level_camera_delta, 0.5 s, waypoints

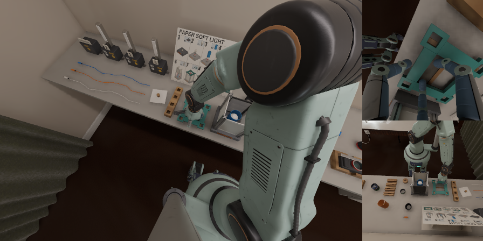R 64 665 268, 0 100 1, 36 -1 93, 54, tips 0 -35 146, 30 17 147, -30 17 146. Base. Camera 702, 0 93 36, 100 0 0

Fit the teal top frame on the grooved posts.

R500513499500499500494t500505500i496498500m504498500 B500500500
